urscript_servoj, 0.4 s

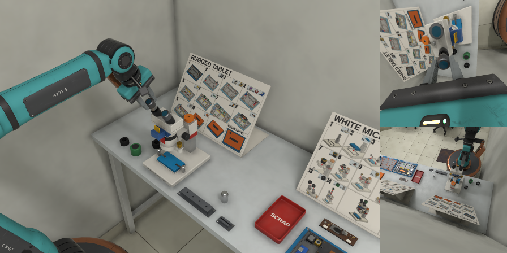R joints -8 -24 111 -1 67 -88, 501 64 309, 42 5 -90, -90 -9 -43, 29. Base. Camera 28 -745 934, 49 61 -62, 77 -64 -3
servoj([-0.1408, -0.4240, 1.9442, -0.0110, 1.1747, -1.5276])
rq_move(189)
set_base([0.000, 0.000, 0.0000])

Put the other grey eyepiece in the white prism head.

servoj([-0.1375, -0.4240, 1.9475, -0.0095, 1.1711, -1.5310])
rq_move(201)
